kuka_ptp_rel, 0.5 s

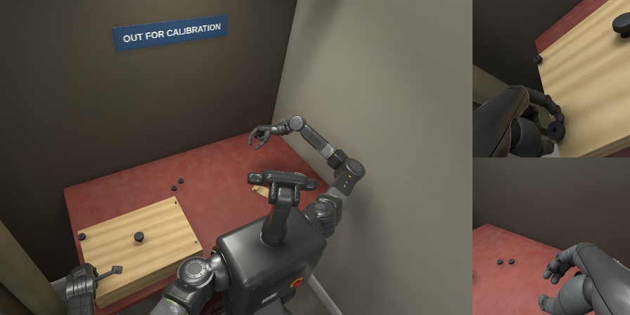R joints 70 67 -56 86 116 -59 7, 521 -293 1093, -10 64 -76, 96 25 9, 22, tips 15 28 125, 24 66 125, 6 66 126, -10 41 66, -21 39 60. L joints 82 123 -94 127 78 -41 15, 259 497 963, 1 -1 -100, -100 -9 -1, 7, tips -2 -31 124, 31 -60 125, 7 -45 69, -10 -42 62, -22 -41 55. Torso joints 320. Base. Camera -318 369 2026, 59 -41 -69, -49 -87 9

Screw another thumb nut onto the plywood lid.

R: GRIP(22.2)
L: GRIP(10.8)
L: SET_thumb({thumb_x 16.6, thumb_y -1.3, thumb_z -0.8})
L: SET_index({index_x -15.1, index_y 0.6, index_z -0.7})
